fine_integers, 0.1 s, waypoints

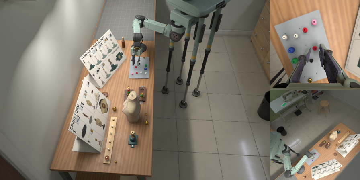R 655 -62 56, 14 7 -99, 45 -89 1, 28. Base. Camera 1595 1052 1360, -42 -51 -75, -76 66 -2
65485,-6199,5626,-30149,-7259,-2379,2834,0,0,0

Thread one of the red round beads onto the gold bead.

65543,-6070,3106,-30115,-7380,-2479,2834,-1,1,0
